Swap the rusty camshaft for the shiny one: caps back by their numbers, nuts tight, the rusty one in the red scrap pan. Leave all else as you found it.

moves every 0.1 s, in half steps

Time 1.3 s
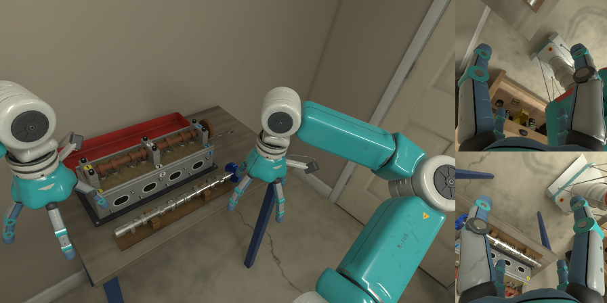C540 R533618354500600500417500444126t500427623i572500623m500572623r428500623e601582335 L443611323500600499583500556126t500573623i573500623m500427623r427500623e406570262

R502498499 L502498499
B500500498
B500500494
B500500486
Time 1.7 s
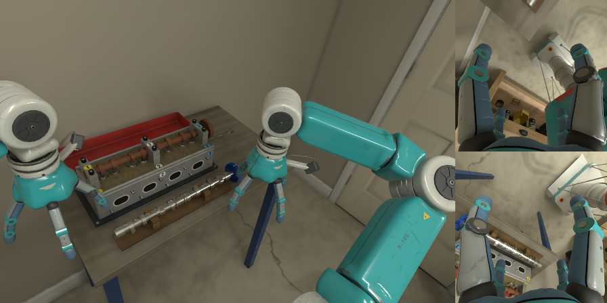C540 R533618354500600500416500445126t500427623i572500623m500572623r428500623e601582335 L444611323500600499583500555126t500573623i573500623m500427623r427500623e406570262

B500500478
B500499472
B500498467
B500497461
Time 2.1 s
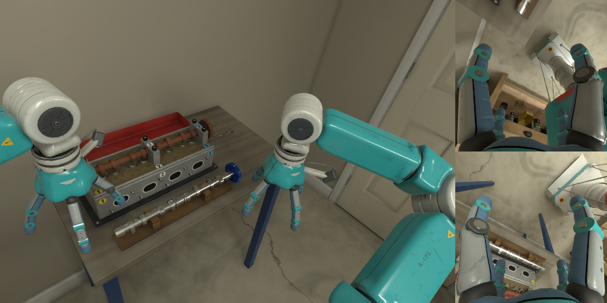C540 R543618350500600500412500452126t500427623i572500623m500572623r428500623e607582327 L451611327500600499588500548126t500573623i573500623m500427623r427500623e407570269

R502498499 L501498502 B500496456
B500495450
B500493445
R501498502 B500491441
